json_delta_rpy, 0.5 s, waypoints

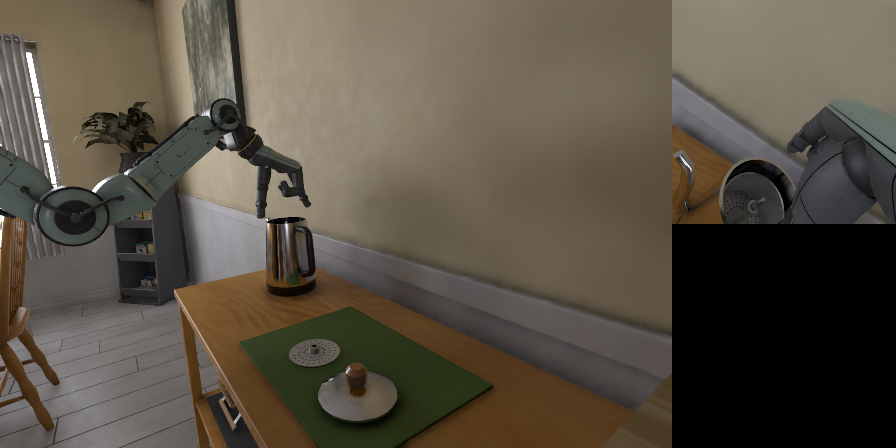R 771 246 222, 9 4 -100, 98 19 10, 78, tips 20 -10 148, 20 121 150, 8 52 90, -14 48 80. Camera 559 -649 337, 36 92 -18, 93 -37 -5

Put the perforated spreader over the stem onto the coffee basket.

{"arm": {"position": {"x": -3.4, "y": -22.3, "z": 1.8}, "rotation": {"roll": -0.1, "pitch": 1.1, "yaw": -1.5}, "grip": 0.59, "thumb": {"thumb_x": -0.6, "thumb_y": 8.6, "thumb_z": 0.4}, "index": {"index_x": -0.9, "index_y": -5.0, "index_z": 0.4}, "middle": {"middle_x": 0.0, "middle_y": 0.0, "middle_z": 0.3}, "ring": {"ring_x": 0.0, "ring_y": 0.0, "ring_z": -0.4}}}
